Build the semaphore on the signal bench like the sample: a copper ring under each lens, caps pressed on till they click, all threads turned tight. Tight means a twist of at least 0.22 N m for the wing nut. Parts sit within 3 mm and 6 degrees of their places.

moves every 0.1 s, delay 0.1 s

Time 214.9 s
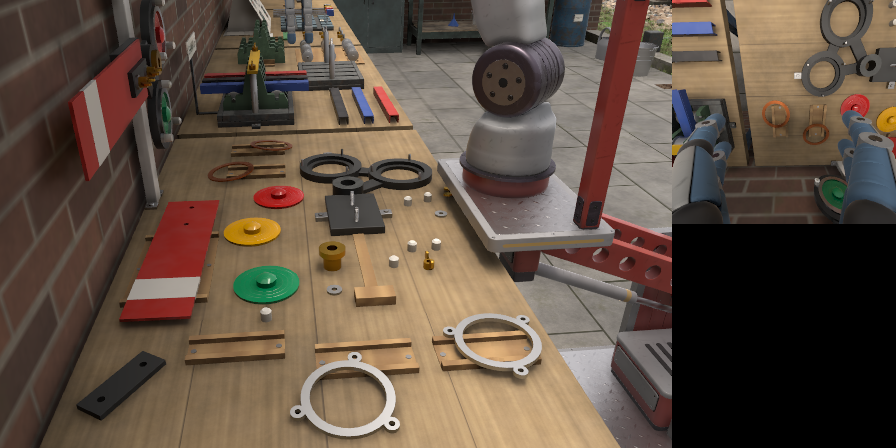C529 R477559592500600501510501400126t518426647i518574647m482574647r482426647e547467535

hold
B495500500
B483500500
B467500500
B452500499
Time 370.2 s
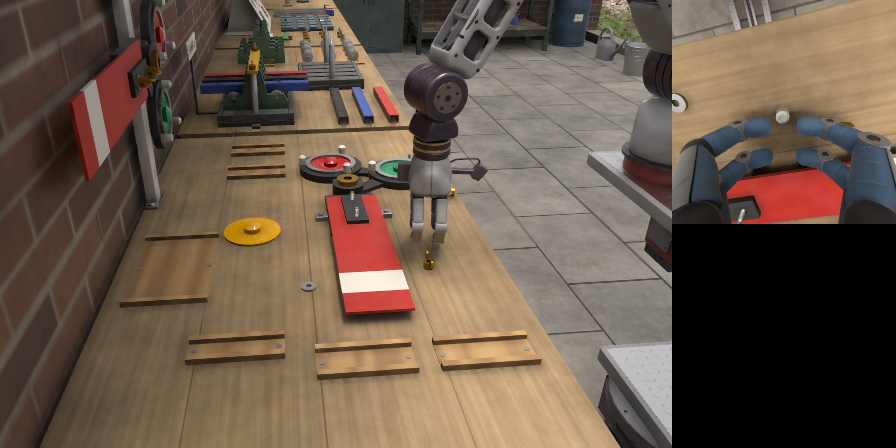C529 R535627473500600500492500400024t518481630i518520630m482520630r482480631e589490493

R501515501
R500509501i500495500m500495500r500505500
Rt500502500i500495500m500495500r500505500
R500501500t500502500i500500501m500495500
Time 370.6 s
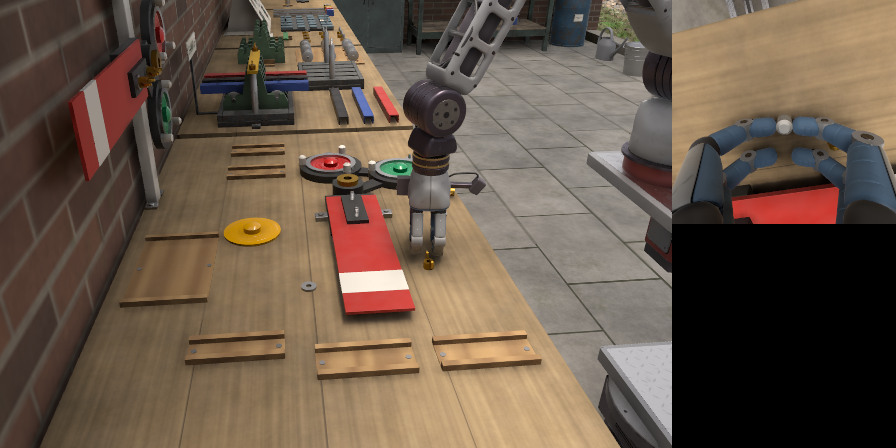C529 R535631473500600500492500400013t518486630i518515630m482514630r482486631e587492492

Rt500500499i500498499m500498499r500502498
Rt500502497i500494496m500496496r500505496
Rt500504497i500490494m500493495r500508495
R500498500i500491496r500506497
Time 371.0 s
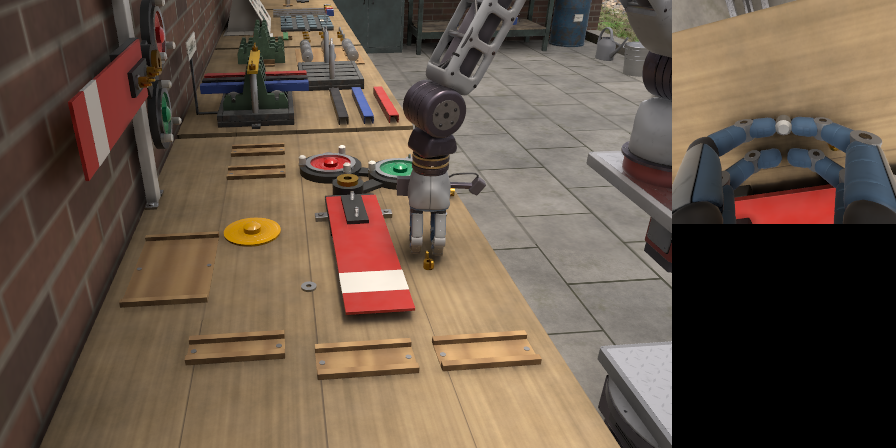C529 R535631473500600500492500400011t518486629i518513629m482509627r482492627e587492492

R500490502t500506498i500491496m500495498r500506498
R500481505t500507498i500491497m500496499
R499474517499500500500i500490496
R498472529t500507497m500495499
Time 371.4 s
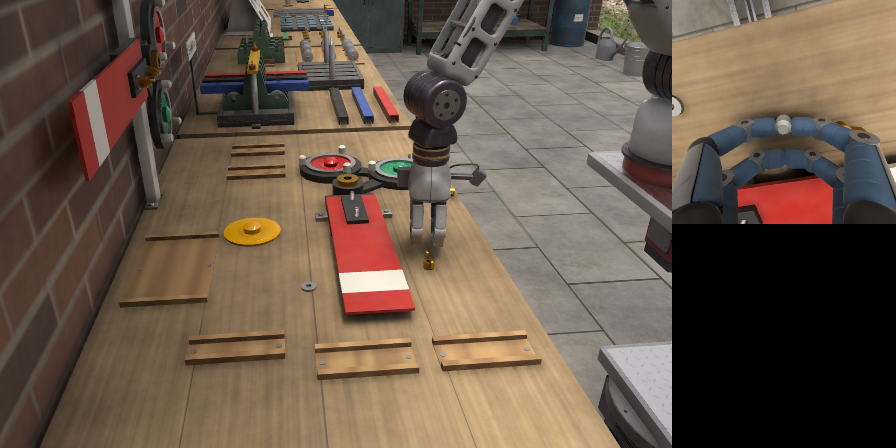C529 R535625476500600500492500400011t518487630i518513630m482507627r482494627e590488495

R498477542
R497485550
R497493556
R497496557t500506497m500497498r500504498
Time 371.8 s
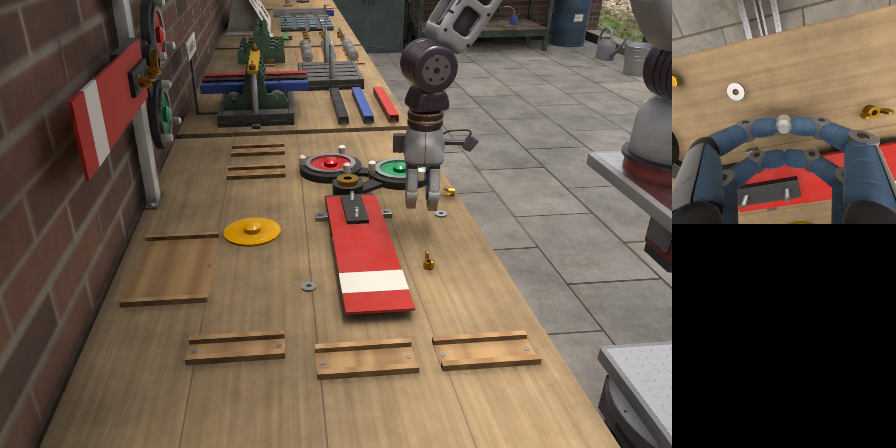C529 R534618495500600499491499400010t518487630i518513630m482506628r482494628e593483507

R498499557t500505497i500491496r500503499
R498500558m500498499
R497501558
R497500558
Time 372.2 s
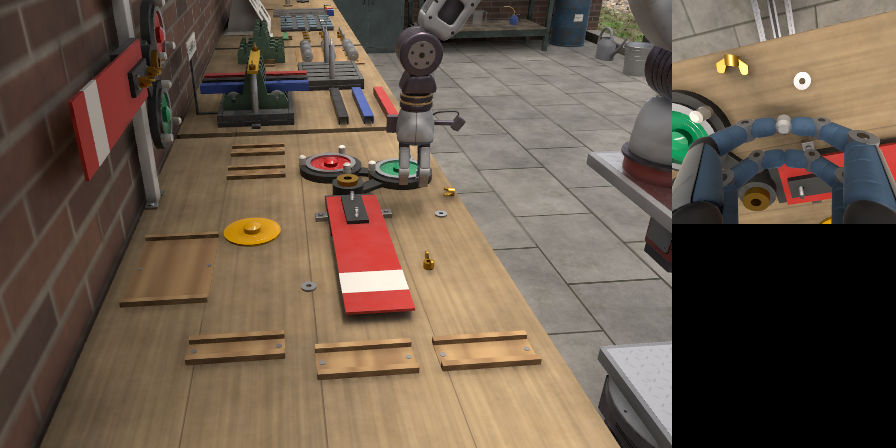C529 R533618519500600499492499400011t518487630i518514630m482506628r482494628e593482519

R497500558r500502499
R497500558t500505498i500492496m500498499
R497501557
R497502556
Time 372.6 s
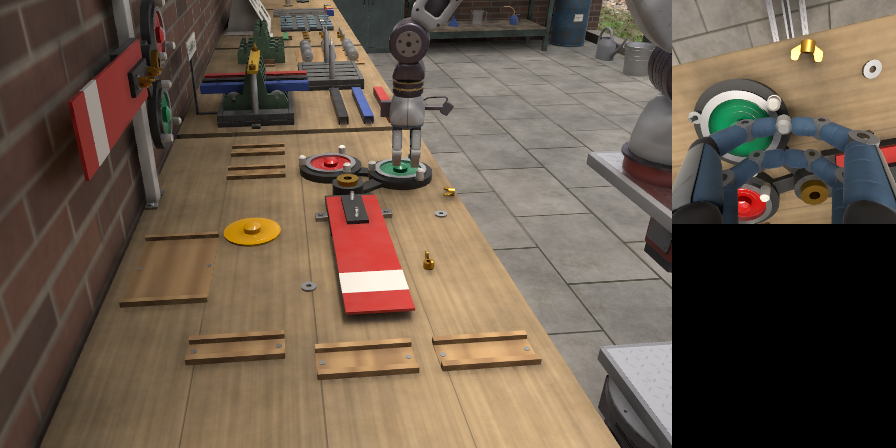C529 R532618542500600499492499400011t518487631i518514630m482506628r482494628e592484531

R497503555m500499499
R497504552t500504497
R498506540i500493497
R499506526
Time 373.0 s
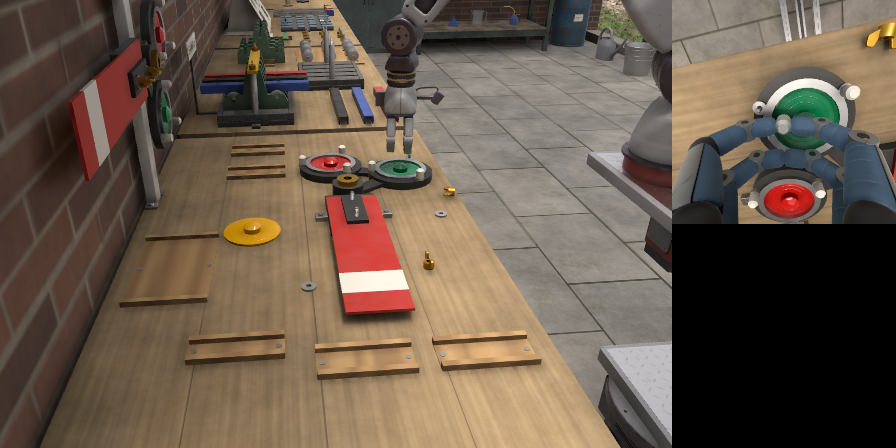C529 R531619563500600499492499400011t518486630i518513630m482507628r482494628e591488542

R499505513t500506497i500491496m500497499
R500502507i500490495m500496498r500503498
Rr500504498
R500500501
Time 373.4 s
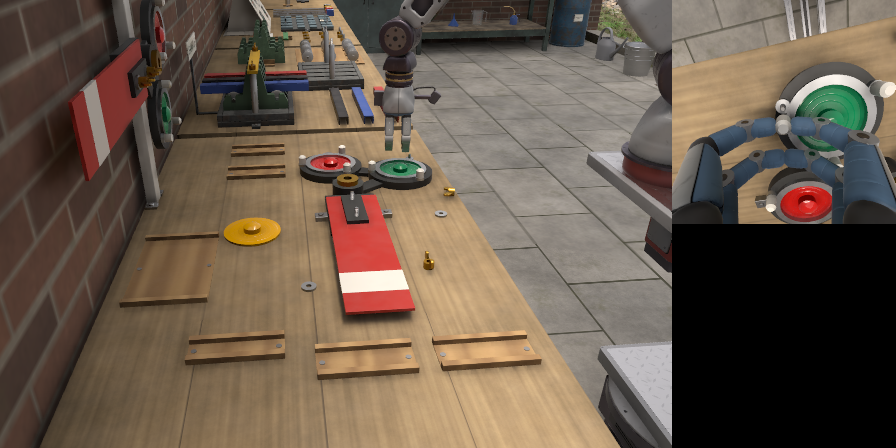C529 R531621567500600500492500400011t518486630i518513630m482506628r482494628e591489544

Rr500503498
hold
Ri500492496m500498499r500502499
R503501499
R506503499501499500500
R507503499
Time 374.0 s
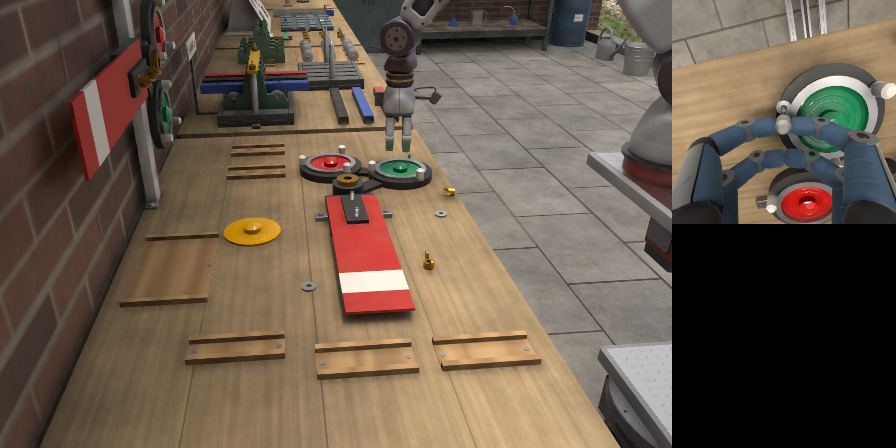C529 R532621567500600500492500400011t518486630i518513630m482506628r482494628e591489544

R506503499
R503503500
R501506500t500504498i500494497m500499499
R500508500t500501500i500498500m500499500r500501500
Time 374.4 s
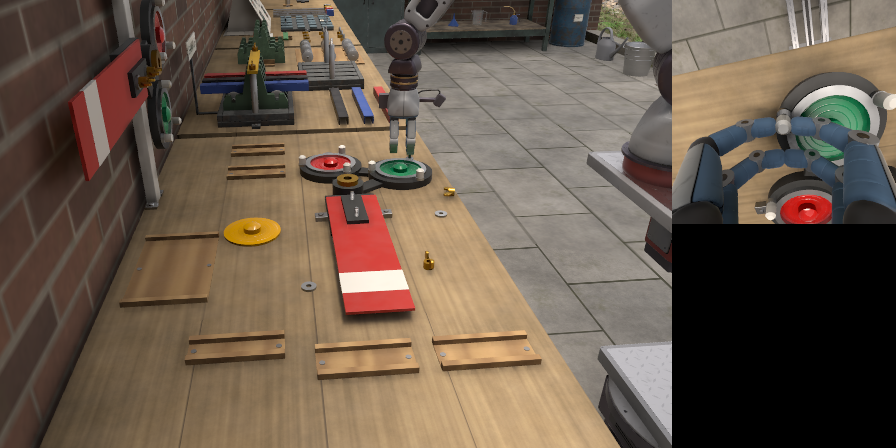C529 R533623567500600501492501400011t518486630i518513630m482507628r482494628e591489544

R500509500t500499500i500500501m500501500r500499500
R500506500i500501500
Rt500499499r500499500
Ri500501499m500501500r500499500
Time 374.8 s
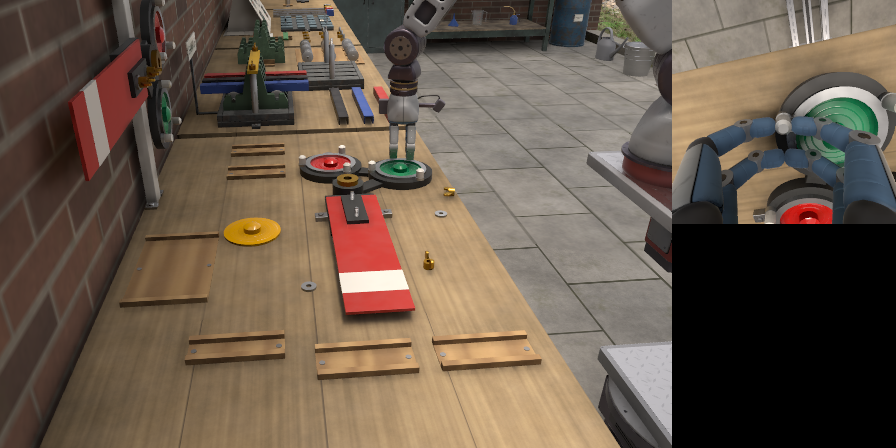C529 R533625567500600501492501400014t518485630i518515631m482508628r482492628e590490545

Rt500497500i500503499m500503500r500497500
Rt500495500i500506500m500508501r500492501
Rt500497500i500505500m500508501r500491501
Ri500501500m500507502r500493502
R500499500
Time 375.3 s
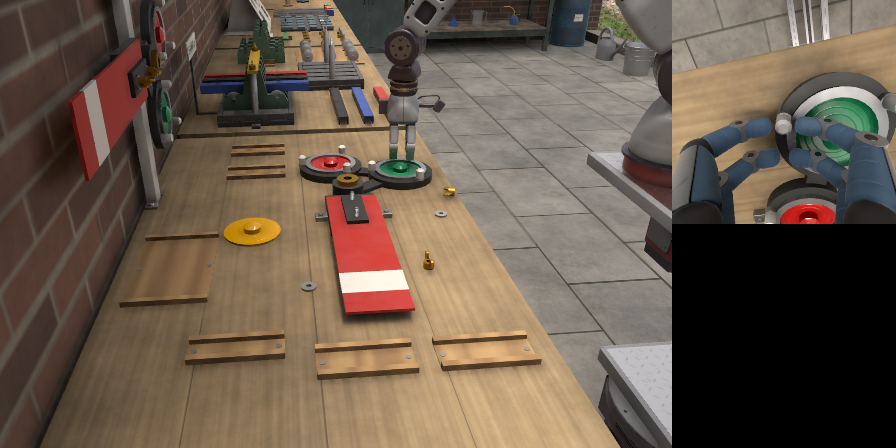C529 R533625567500600501492501400023t518481630i518520630m482515629r482485629e589490545

R500494500r500498501
R500489500499500500500t500504501m500499501r500501501
R501487500t500506500i500496500m500496500r500505500
R500489500t500505500i500495500m500495500r500505500
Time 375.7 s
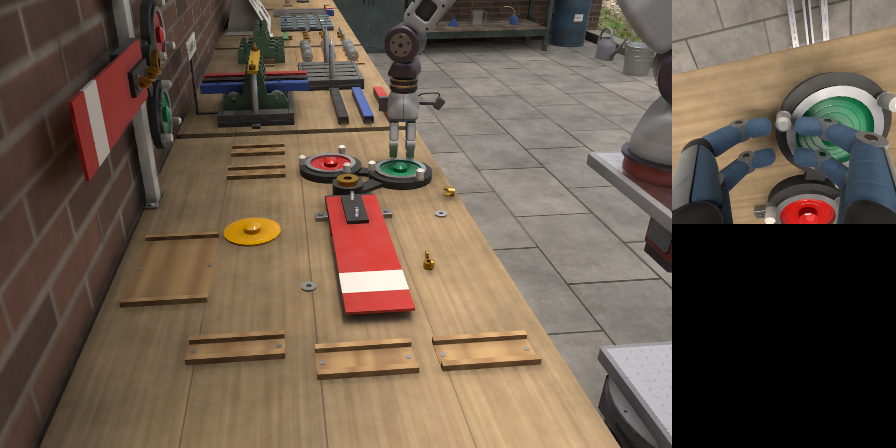C529 R533622567500600500493500400018t518484631i518518630m482516630r482484631e591488544

R500493500t500504500m500495500r500505500
R500497500i500495500m500495500r500505500
R500500500t500503500i500495500m500495500r500505500
R500502500t500503500i500495500m500495500r500505500
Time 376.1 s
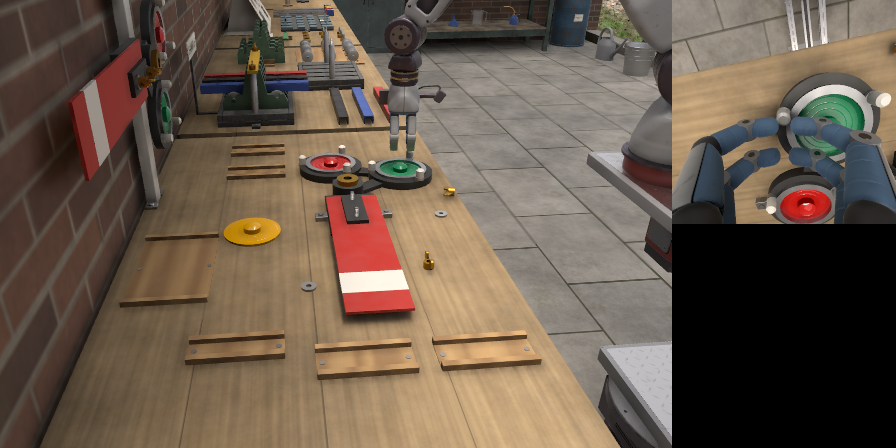C529 R533620567500600500492500400009t518488631i518513630m482511630r482490631e592487544

R500504500t500504500i500495500m500495500r500505500
R500505500t500504500i500495500m500495500r500504500
R500507500t500504500i500495500
R500508500t500499500i500499500m500499499r500502499
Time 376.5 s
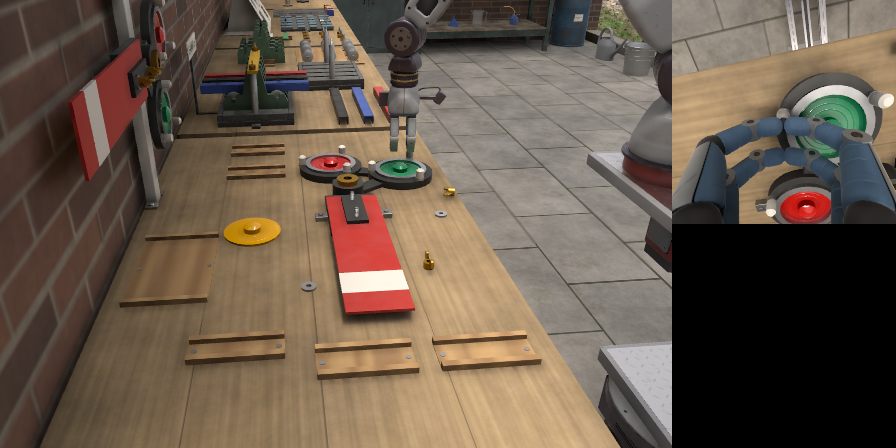C529 R533621567500600500492500400000t518493631i518507631m482507631r482493631e591488544

R500509500t500505496i500490494m500489493r500512492
R500512500t500513491i500479485m500477482r500524482
R501514500t500520485i500472476m500469471r500531470
R501516499t500519487
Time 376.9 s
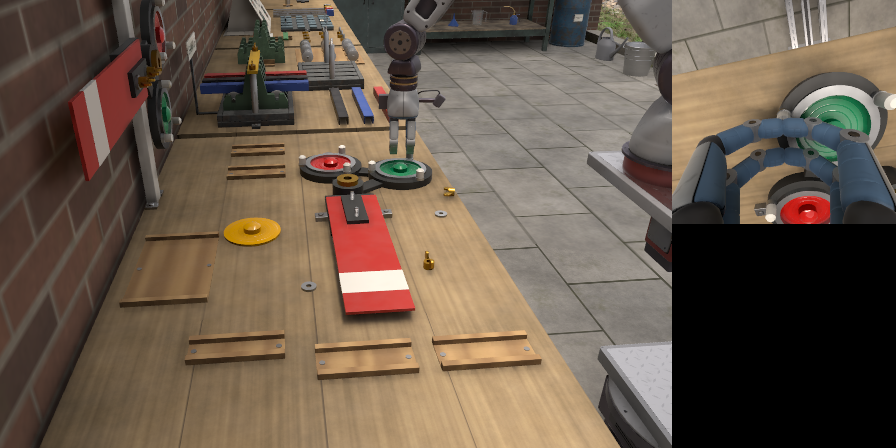C529 R533623567500600500492500400000t518494627i518505627m482505630r482495630e590489545

Ri500472479
R501515499
hold
hold
R501506499t500516490i500475482m500473475r500528475
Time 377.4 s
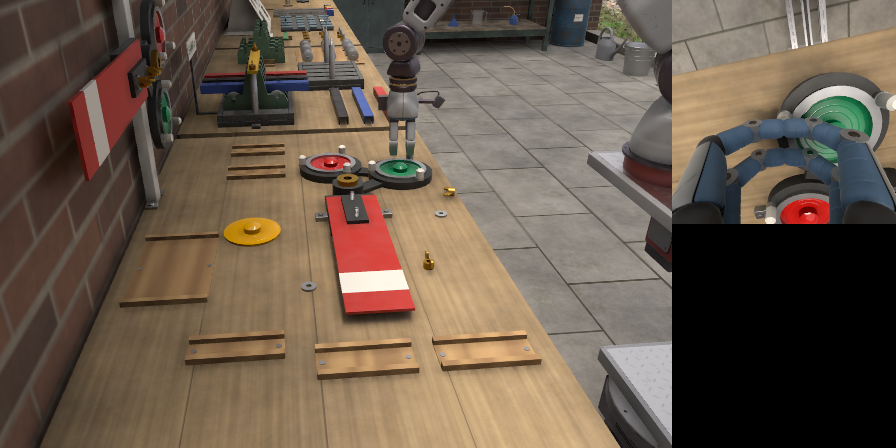C529 R533623567501600500492500400000t518495626i518505626m482505630r482495630e590489545

R501498499t500506497i500487493m500486488r500514488
R501491497t500494502i500504501m500503498r500496498
R501484493t500496503i500505503m500504501r500495501
R502479481t500494503i500508503m500507502r500493501
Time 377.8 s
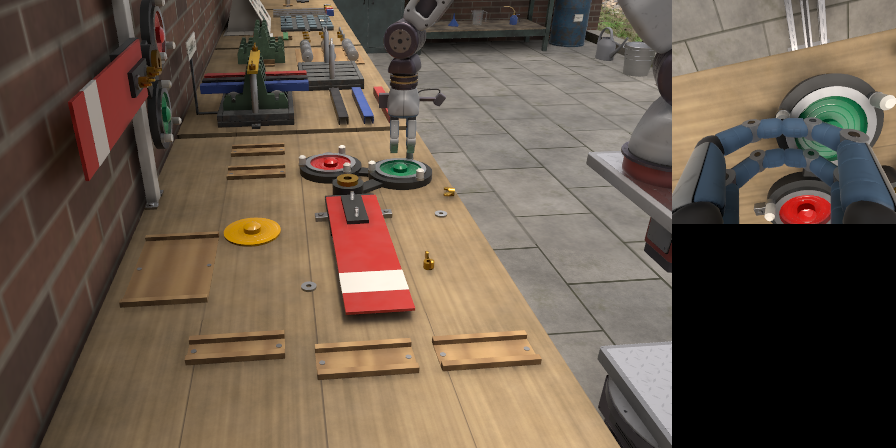C529 R534620565500600500492500400000t518491629i518507628m482507629r482492629e592487543

R505480468t500493502i500509503m500509502r500491502
R506485457t500491501i500511501m500511501r500489501
R507491451t500490501i500511500m500511500r500489500
R507496447i500508500
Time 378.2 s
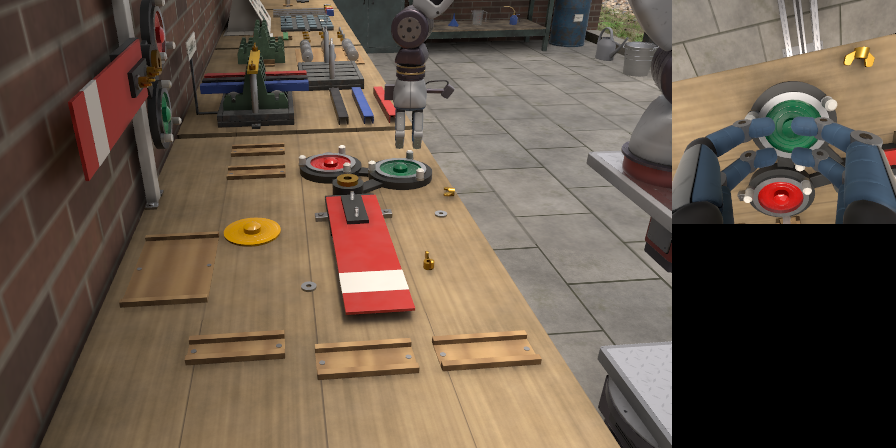C529 R536614550500600500492500400022t518481631i518519630m482519631r482481631e597481534

R508498446t500496500r500496500
R508500447
R508501447
R508505448
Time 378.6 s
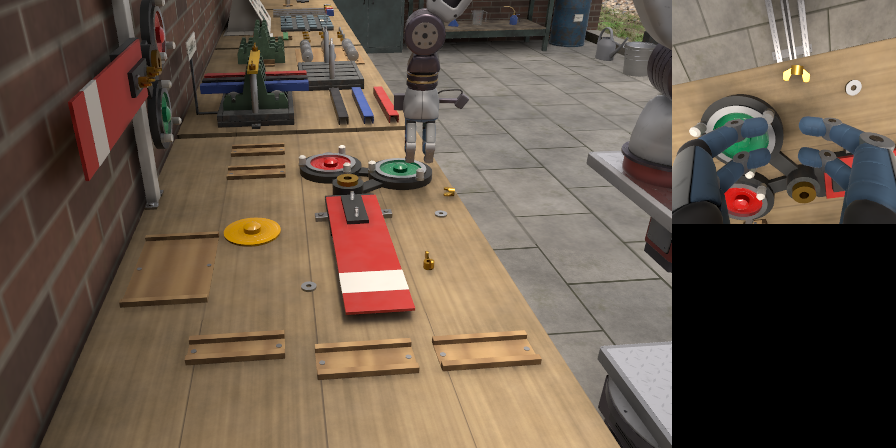C529 R539614525500600500492500400030t518477631i518523631m482523630r482477631e599478523

R508509450
R507515455
R506521461
R503523474
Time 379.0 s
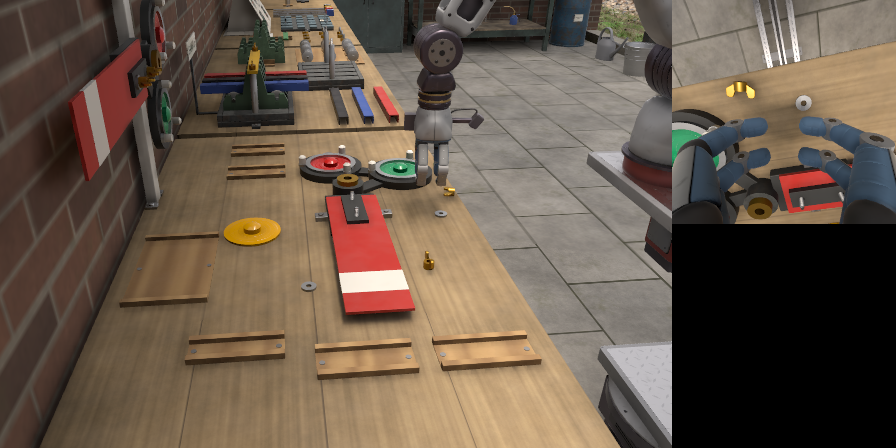C529 R542619509500600500492500400030t518477631i518523631m482523630r482477631e597480513

R502520486
R501511495
R500504498
hold
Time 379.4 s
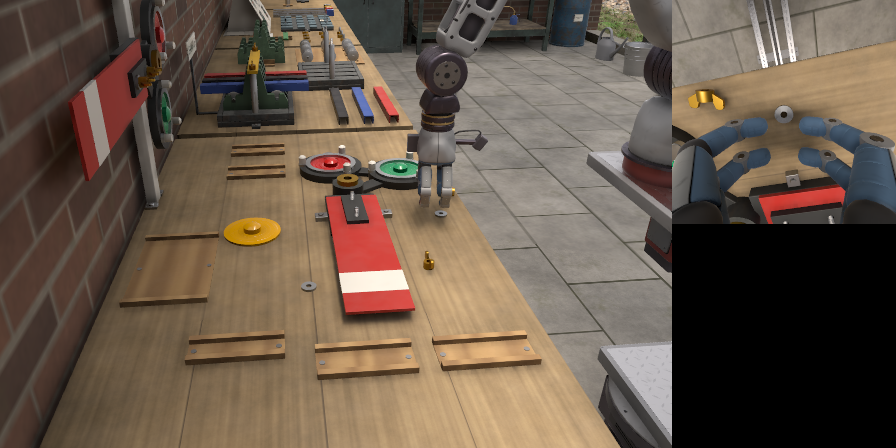C529 R542624505500600500492500400030t518477631i518523631m482523630r482477631e593483511

hold
R500509500
R500517500
R499520500
R499515501t500503500i500498500m500498500r500502500
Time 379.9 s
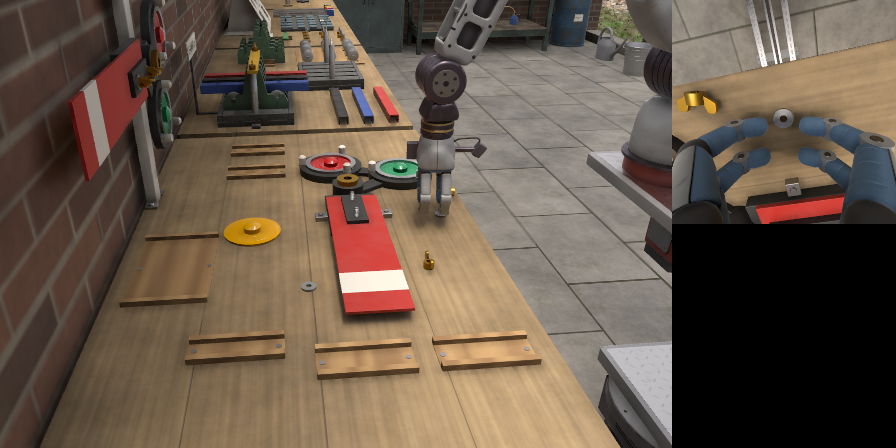C529 R542630505500600500492500400030t518477631i518523631m482523630r482477631e590486511

R500510501t500506500i500495500m500495500r500505500
R500504500i500492500m500492500r500508500
Rt500504500i500495500m500495500r500505500
Ri500495500m500495500r500505500
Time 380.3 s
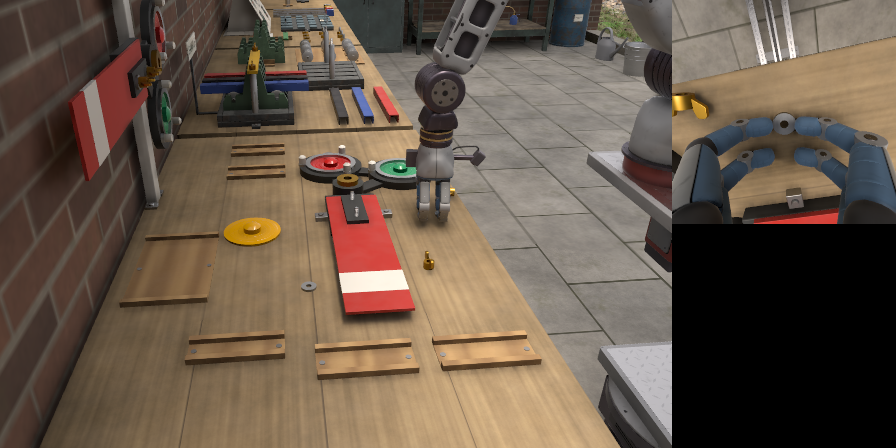C529 R542632505500600500492500400019t518482631i518517631m482516630r482484630e588487511

Rt500498500i500499500m500499500r500501500
Rt500499499i500496498m500497499r500503499
Rt500501498i500495497m500496498r500504498
Rt500504499i500494498m500495498r500505498
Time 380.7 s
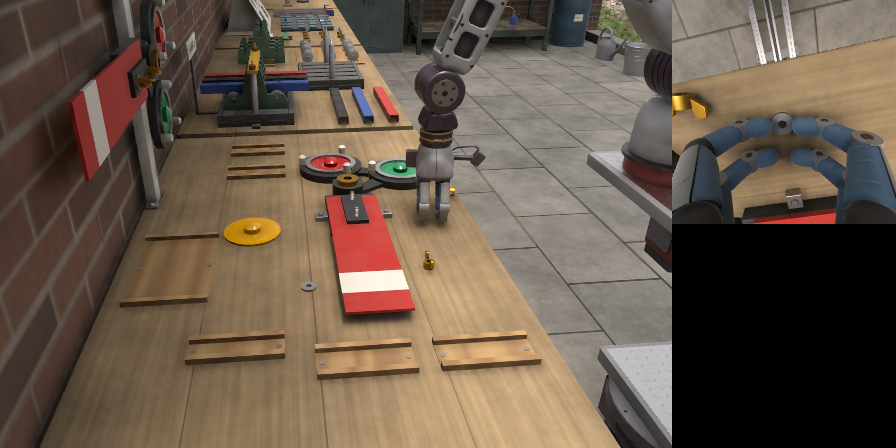C529 R542632505500600500492500400018t518481630i518515630m482513630r482487630e588487511

R500499500
R499491500t500504499m500497499r500503499
R496481500
R486471501t500505498i500493497m500497499r500503499
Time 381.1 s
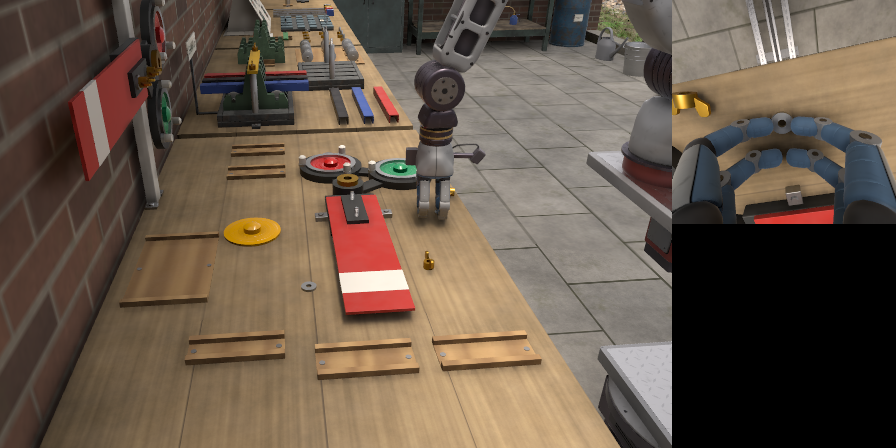C529 R541627505500600500492500400016t518482631i518515631m482509628r482491628e590485511

R474467503t500506498i500491497m500497499r500503499
R460473504t500507497i500490496m500496499r500504499
R451482505t500508496i500489495m500496498r500504498
R445492505
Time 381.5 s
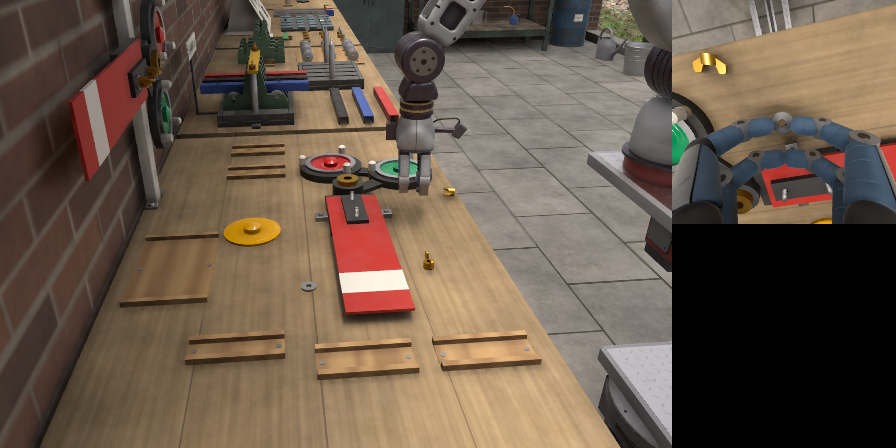C529 R527618507500600500492500400016t518483631i518515631m482506628r482493628e590485512

R443496505
R443501505
R447502506m500498500r500502500
R458503504t500507497i500490495
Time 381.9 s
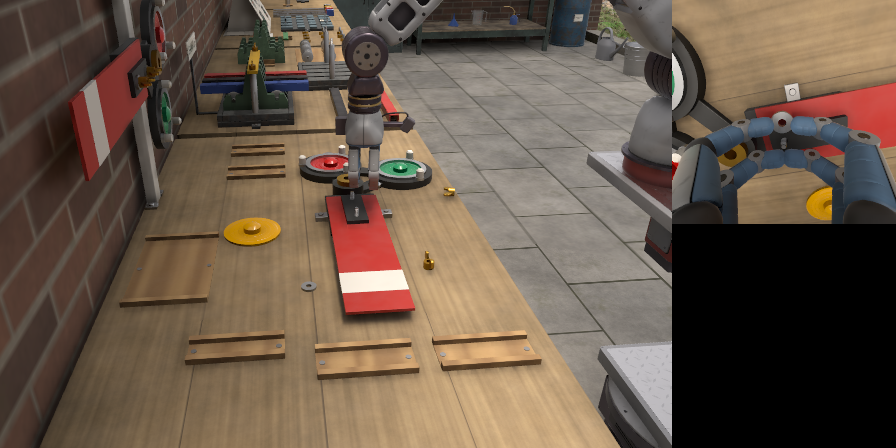C529 R505617509501600500492500400016t518483631i518515631m482506628r482493627e579496514

R472503503m500499500r500501500
R485502501t500506497i500491496
R492502501t500505497i500492496m500500499r500500501
R497501500500501501500i500493497m500501500r500499500
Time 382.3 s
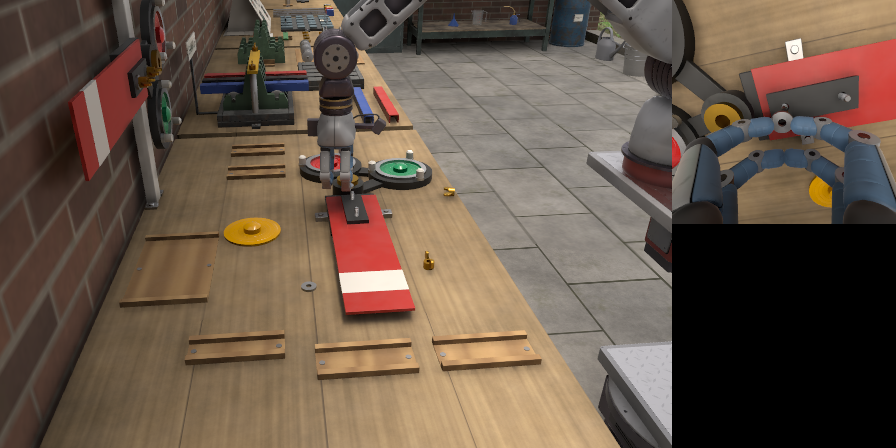C529 R496618510500600500492500400016t518483632i518515632m482507628r482493628e574502514

Rt500504498i500494498m500501501r500498501
Rm500501501
Ri500494497
hold
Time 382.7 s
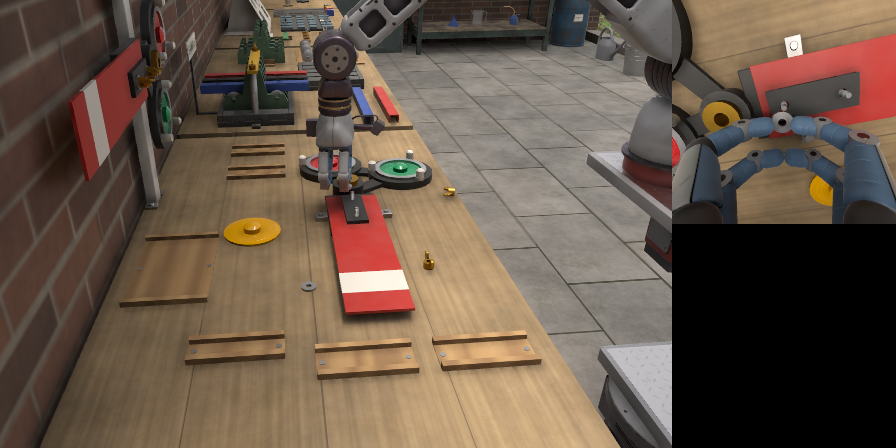C529 R496618510500600500491500400016t518483632i518515632m482508629r482491629e574502514

hold
hold
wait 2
R503501499
R507502498500500501500
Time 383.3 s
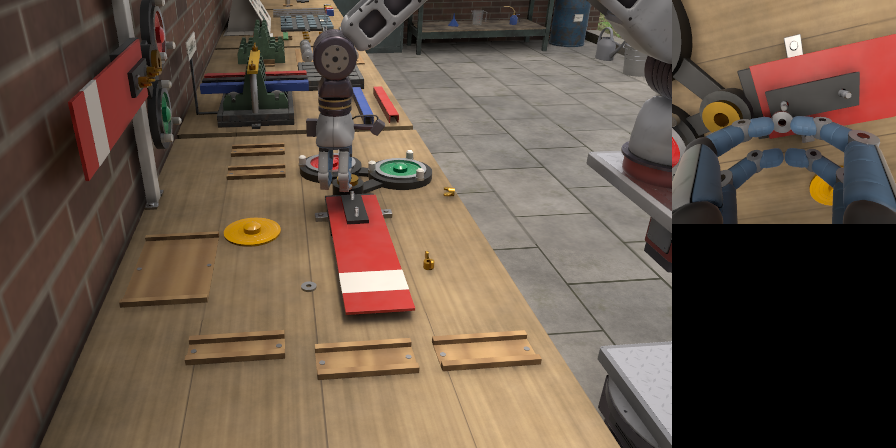C529 R496618510500600500492500400016t518483632i518515632m482508629r482491629e574502514

R508502498
R506501498
R502503499
R501506500
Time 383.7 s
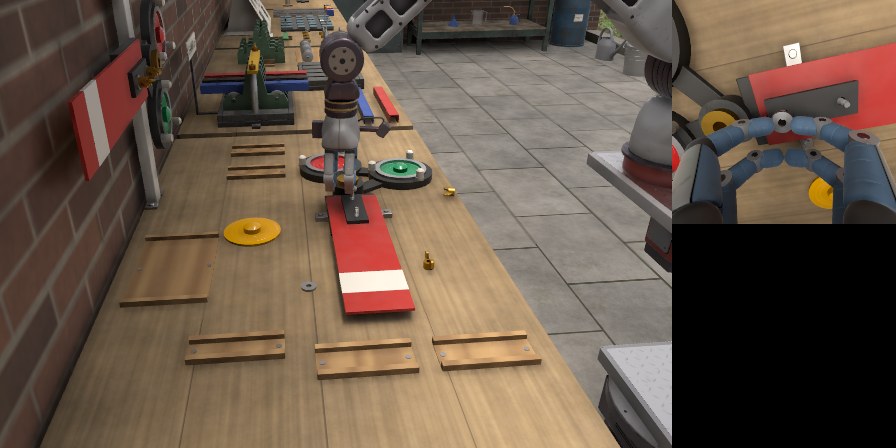C529 R499619509498600500492499400016t518483632i518515632m482508629r482491629e575500514

R501509500
R500509500t500503498i500495498
R500509500t500501499i500498499
R500508500t500499500i500501500
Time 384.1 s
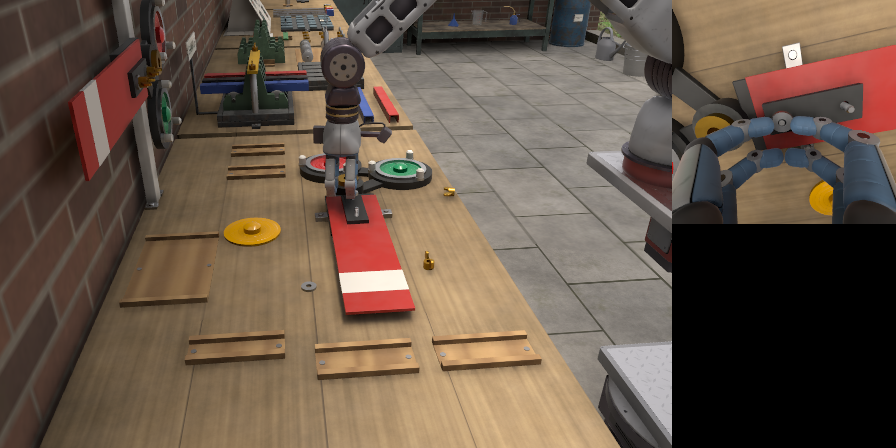C529 R499622509499600500492500400016t518483632i518515632m482508629r482491629e574502514

R500505500m500501500r500499500
Rt500499500i500502500m500502500r500498500
Rt500498500i500502500m500503500r500497500
Rt500496500i500504500m500504500r500496500
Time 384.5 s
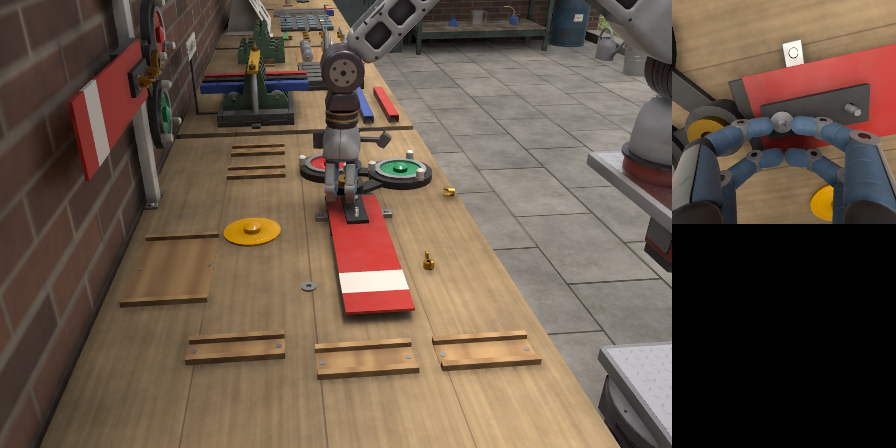C529 R499624509499600500492500400018t518482632i518516632m482509629r482490629e574503514

Rt500494500i500506500m500510501r500491501
Rt500497499i500504499m500509501r500491501
Rt500500499m500507501
Rt500502499
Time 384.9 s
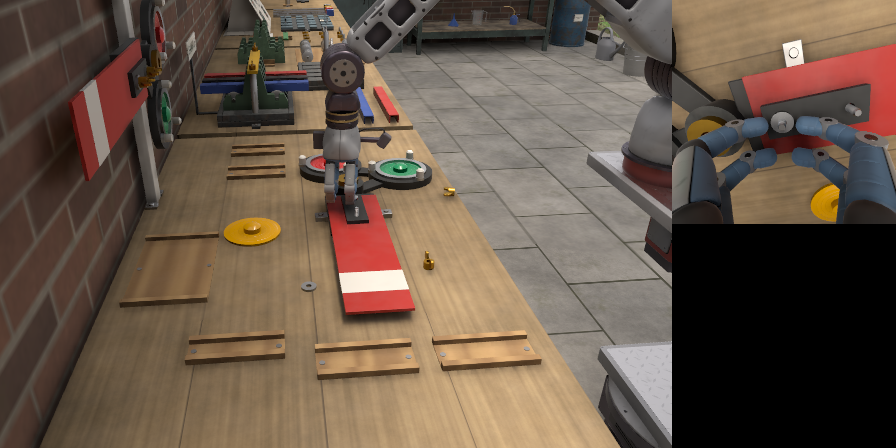C529 R499624509499600500492500400028t518477631i518521631m482518630r482482630e574503514

R500498500
R500491499r500499500
R498483494t500499500i500502499m500503500r500498500
R495478484r500497500
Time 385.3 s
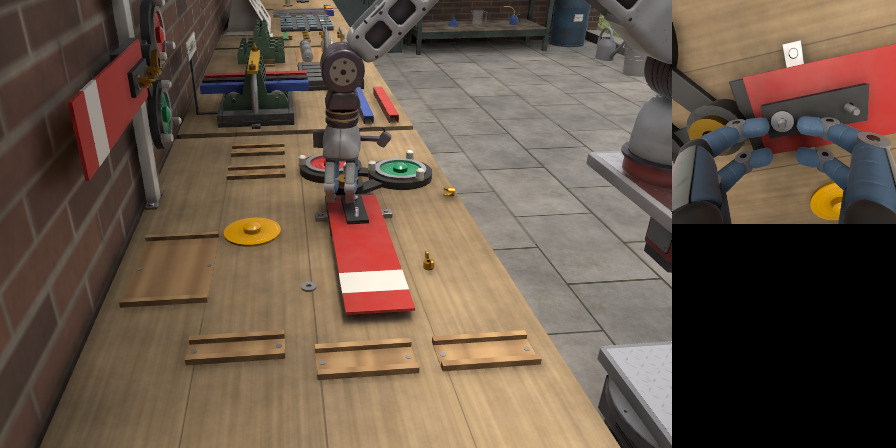C529 R499620508499600500492499400027t518478630i518521631m482521630r482479630e575501513

R492478473i500502500r500498500
R489483462t500499500
R488490455
R487496451
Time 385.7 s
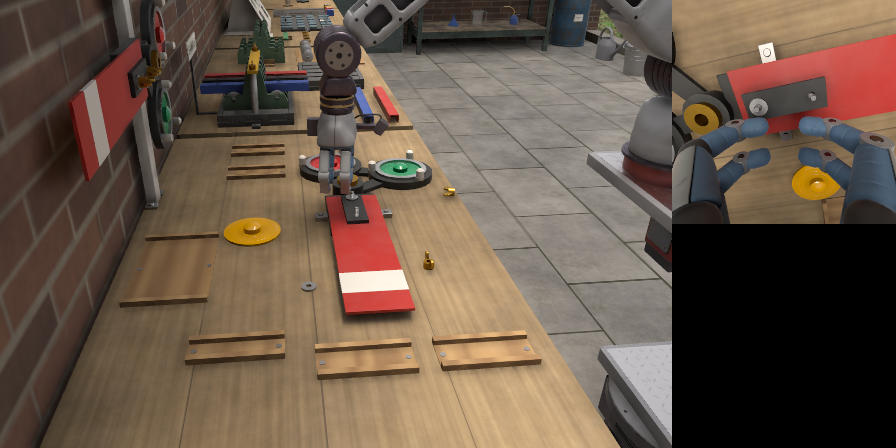C529 R496614497499600500492500400030t518477630i518523631m482523630r482477630e575501506

R486498449
R486500448
R486500448500500499500
R486501449
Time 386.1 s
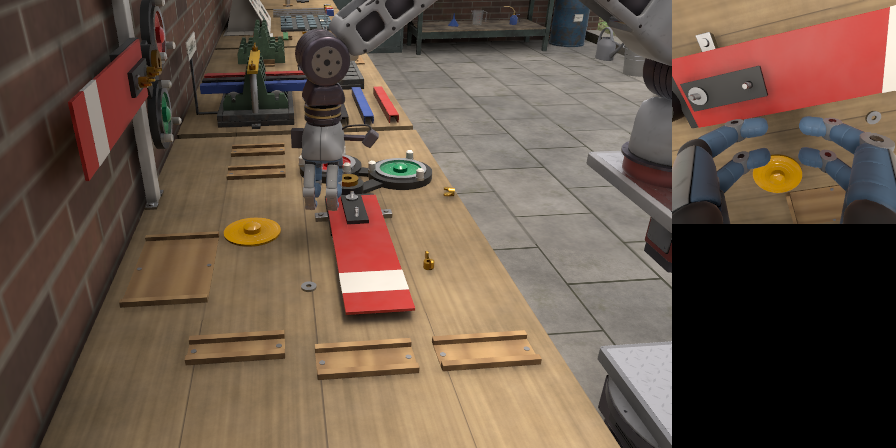C529 R490613476499600500491500400030t518477630i518523631m482523630r482477630e572509495

R486504450
R486506451
R487511453
R489518459500500500500
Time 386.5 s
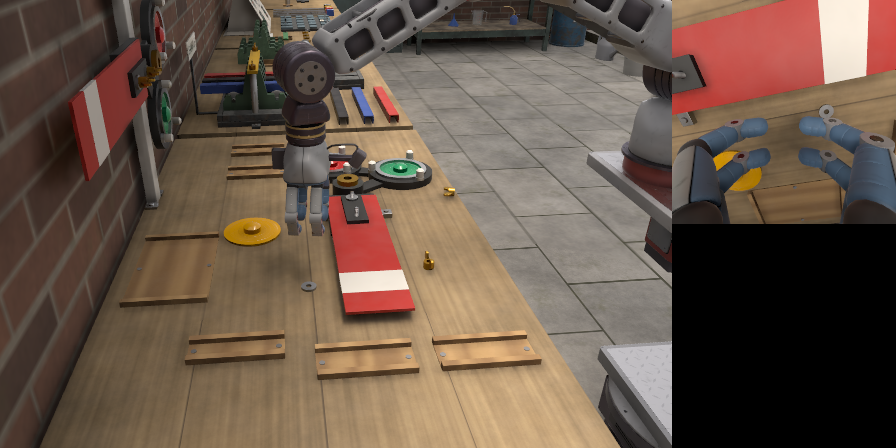C529 R484614455500600500491500400030t518477630i518523631m482523630r482477630e568523484

R491523467
R494523478
R497518489
R499509496
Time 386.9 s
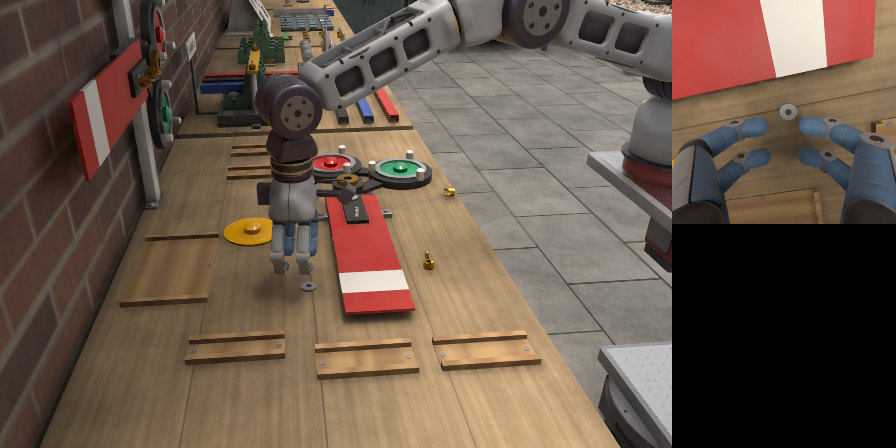C529 R481623444500600500491500400030t518477630i518523631m482523630r482477630e565536479

R499503499
hold
hold
R500509501
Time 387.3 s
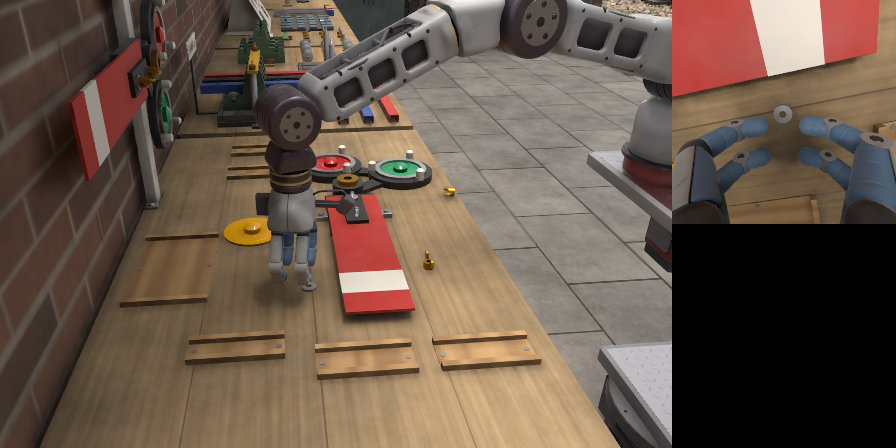C529 R481624443500600500491500400030t518477630i518523631m482523630r482477630e565536479

R500516501
R501519501
R500514500t500502500i500498500m500499500r500502500
R500510500t500506500i500495500m500495500r500505500
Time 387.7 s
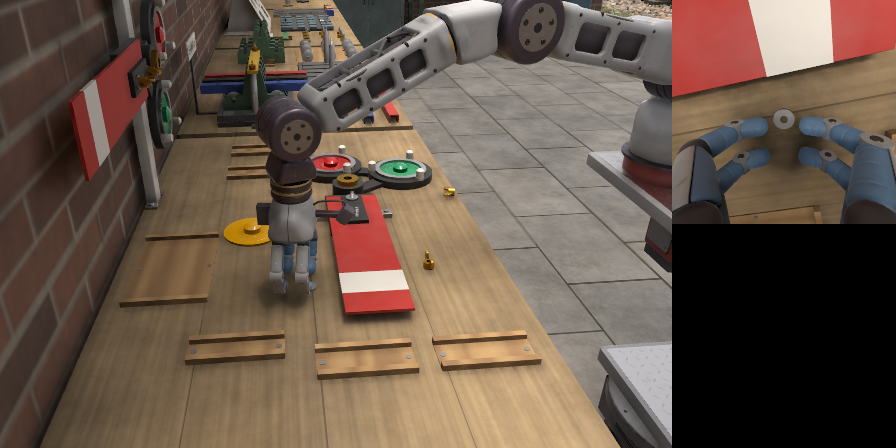C529 R481630443500600500491500400030t518477630i518523631m482523630r482477630e564539478

Rt500509500i500492500m500492500r500508500
Rt500509500i500495500m500490500r500505500
R500501500t500501500i500495500m500495500r500505500
Rt500496500i500499500m500501500r500501500
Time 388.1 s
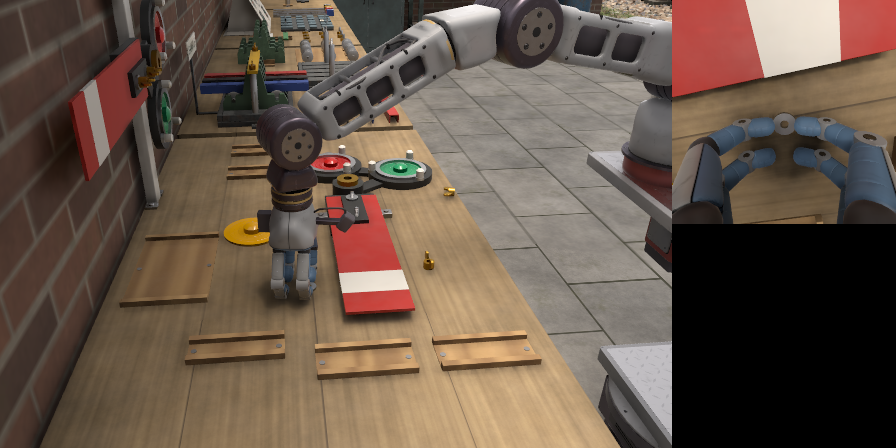C529 R481631443500600500491500400018t518485631i518519631m482514630r482484630e564540478

Rt500498499i500495498m500499499r500503499
Rt500502498i500495497m500497498r500504498
Ri500495498
R500499500t500504499i500494499m500496499r500504499
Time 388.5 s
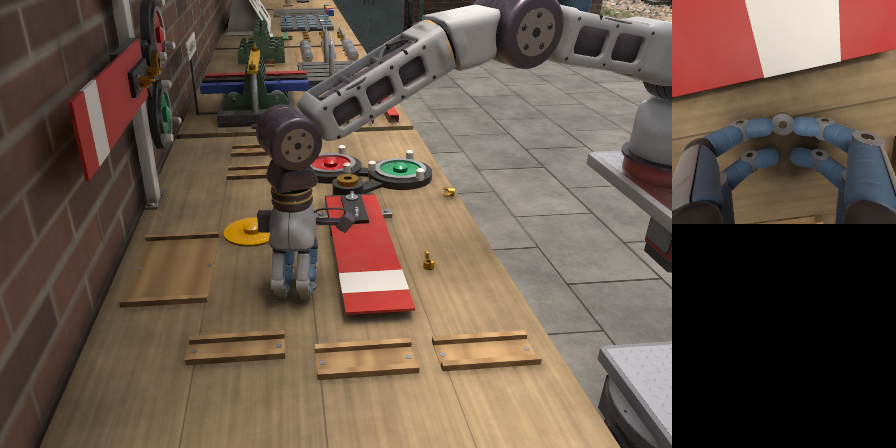C529 R481632443500600500491500400018t518482630i518516630m482513629r482488629e564540478

R500492501
R501483503i500494498
R503473511t500505498i500493497m500497499r500503499
R507469521t500506498i500492496m500496499r500503499
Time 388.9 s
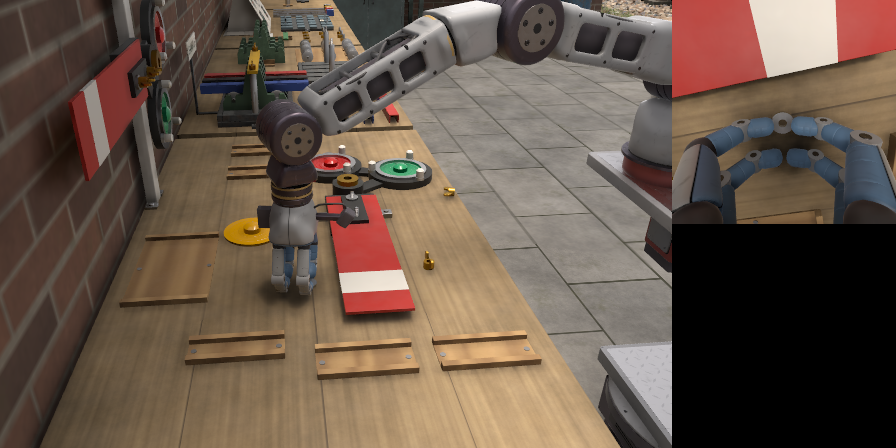C529 R482626445500600500491500400016t518483631i518515631m482509628r482491628e565535480

R511472533t500507497i500490496m500496499r500504499
R514480541t500508496i500489495m500496498r500504498
R516489547
R517494549
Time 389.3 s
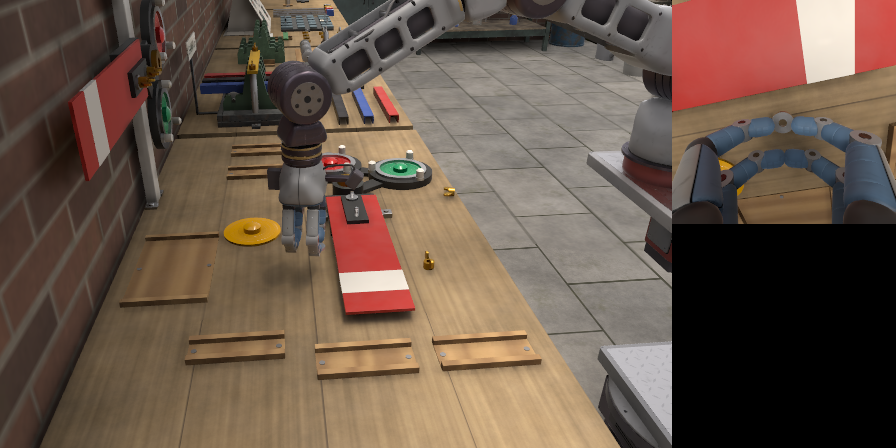C529 R486617458500600500491500400016t518483631i518515631m482507627r482494628e569517488

R517497550
R517499549
R517501549t500507497i500490495m500499500r500501500
R516502546
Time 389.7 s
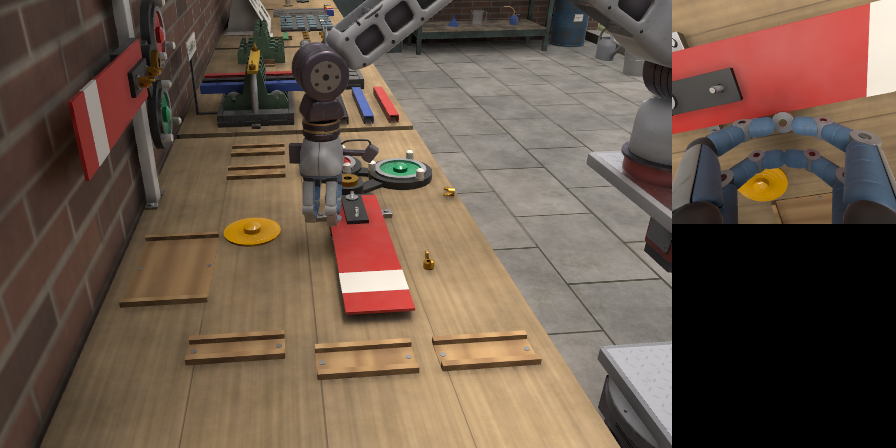C529 R493617478500600500491500400016t518484631i518515631m482506627r482494627e573506499

R512502535500499500500t500506496i500491495
R508503523t500505496i500492496m500500501r500500501
R504502512t500505497i500493497m500501501r500499501
R502502506501500499500
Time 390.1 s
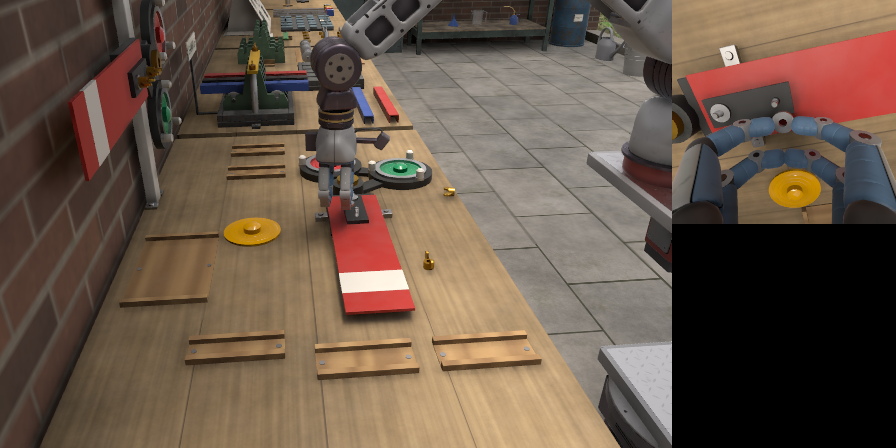C529 R497618491499600500492500400016t518484631i518515631m482507629r482493629e575502505

R501501502t500504498r500499500
hold
hold
hold
